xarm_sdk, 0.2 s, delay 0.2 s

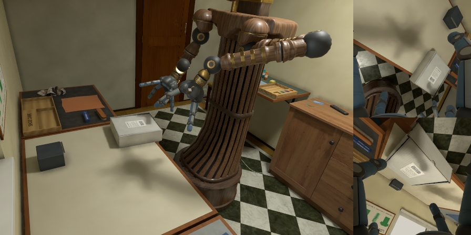R 547 7 962, 67 6 -74, 0 100 8, 145, tips 0 -86 179, 146 0 157, 0 79 179, -146 0 158. L 624 358 1061, 48 -20 -85, 87 -4 50, 195, tips 0 110 179, 146 0 158, 0 -110 179, -146 0 158. Base. Camera 1173 1208 1568, -49 -74 -47, -86 51 9
right.set_servo_cartesian([547.3, 6.7, 962.5, 173.9, 41.7, 175.6])
right.set_gripper_position(630)
right.move_thumb(0.0, -85.6, 179.0)
right.move_index(146.2, 0.2, 157.5)
right.move_middle(0.4, 78.8, 179.2)
right.move_ring(-145.8, -0.1, 157.7)
left.set_servo_cartesian([623.5, 357.8, 1060.9, 149.6, 8.8, 82.1])
left.set_gripper_position(850)
left.move_thumb(0.0, 109.7, 178.7)
left.move_index(145.8, 0.0, 157.7)
left.move_middle(0.0, -109.9, 179.1)
left.move_ring(-145.7, 0.0, 157.7)
base.move(0.0, 0.0, 0.0)

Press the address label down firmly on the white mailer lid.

right.set_servo_cartesian([528.3, 24.0, 917.6, 175.9, 47.1, 175.4])
right.set_gripper_position(542)
right.move_thumb(0.0, -72.7, 178.9)
right.move_index(146.5, 0.2, 156.7)
right.move_middle(0.4, 69.9, 179.1)
right.move_ring(-145.7, -0.1, 157.8)
left.set_servo_cartesian([623.7, 357.5, 1060.8, 149.6, 8.8, 82.2])
left.move_thumb(0.0, 110.5, 178.8)
left.move_index(145.8, 0.0, 157.5)
left.move_middle(0.0, -109.8, 179.2)
left.move_ring(-145.6, 0.0, 157.3)
base.move(0.0, -0.1, 0.0)
